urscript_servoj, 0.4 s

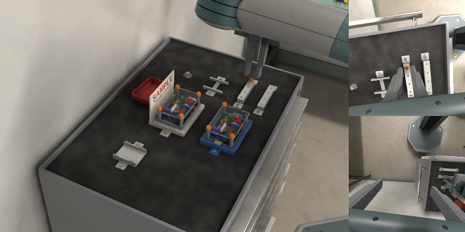R joints -41 137 78 106 -50 101 -116, 471 -226 416, 0 0 -100, 0 100 0, 128. L joints 103 24 -112 117 -86 70 5, 503 67 52, 0 0 -100, -100 -9 0, 20. Torso joints 790. Base. Camera 121 1153 858, 38 -65 -66, -85 -53 3
servoj([-0.7228, 2.3964, 1.3584, 1.8559, -0.8768, 1.7588, -2.0309]) # right
rq_move(0) # right
servoj([1.8064, 0.4130, -1.9575, 2.0396, -1.5061, 1.2185, 0.0884]) # left
rq_move(214) # left
set_torso([0.790])
set_base([0.000, 0.000, 0.0000])

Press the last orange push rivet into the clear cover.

servoj([1.8070, 0.4190, -1.9584, 2.0433, -1.5074, 1.2183, 0.0865]) # left
set_base([0.000, 0.000, 0.0003])
